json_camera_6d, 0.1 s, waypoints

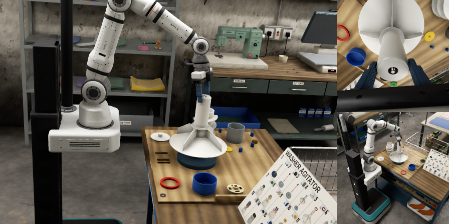R 151 -62 1801, 9 95 28, 51 -29 81, 59. Base. Camera 917, 9 -92 -37
{"arm": {"position": [0.151, -0.062, 1.801], "rotation": [-0.856, -0.074, 0.512, 0.510, -0.288, 0.810], "gripper": 0.059}, "base": [0.000, 0.000, 0.000]}

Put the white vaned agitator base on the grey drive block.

{"arm": {"position": [0.150, -0.049, 1.807], "rotation": [-0.856, -0.065, 0.513, 0.509, -0.280, 0.814], "gripper": 0.043}, "base": [0.000, 0.000, 0.000]}
